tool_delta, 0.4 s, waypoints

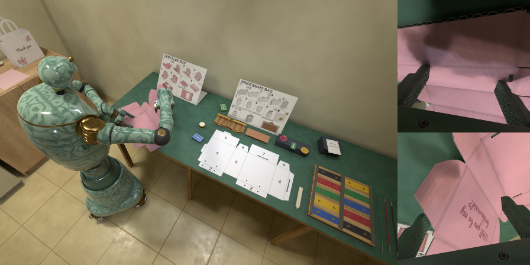R -207 938 948, -15 92 35, -95 -4 -32, 101. L -467 1091 964, 73 68 9, -13 0 99, 91. Base. Camera 1109, 3 78 62, 100 -3 0

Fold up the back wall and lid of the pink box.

R532584478489502482484 L509501507501503499500 B500500500
